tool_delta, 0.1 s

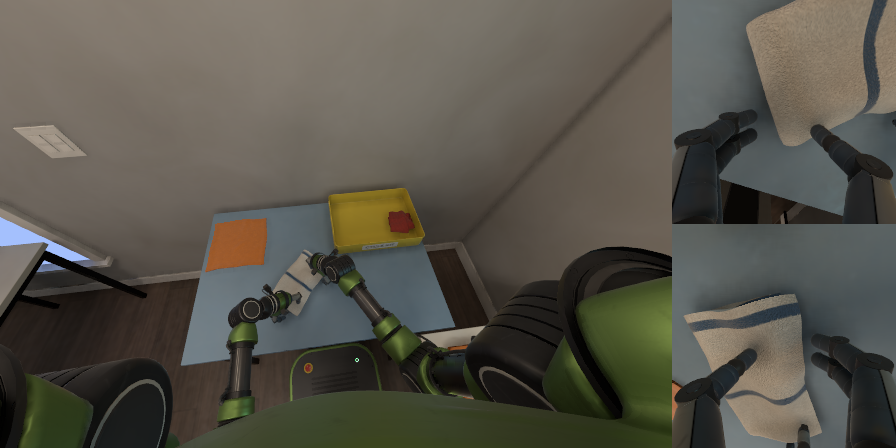R -71 879 348, -14 98 11, 76 18 -63, 59, tips 0 -39 145, 12 37 146, -12 37 146. L -175 882 208, 12 99 10, 77 -16 62, 58, tips 0 38 145, 12 -37 146, -12 -37 146. Base. Head -8 56. Camera 1698, 0 83 56, 100 0 0

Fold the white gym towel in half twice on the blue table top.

R500505497500500500501t500499500i500500500m500500500 L500495498500500500501t500501500i500500500m500499500 B500500500
